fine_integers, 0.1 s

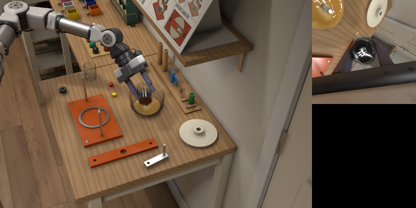R 744 -64 131, 28 -69 -67, 72 -31 62, 50. Base. Camera 347 -1037 1028, 30 68 -67, 92 -40 2
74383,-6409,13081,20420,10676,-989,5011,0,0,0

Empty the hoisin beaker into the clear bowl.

74603,-6055,13111,19271,11394,-2593,4045,-4,-5,0
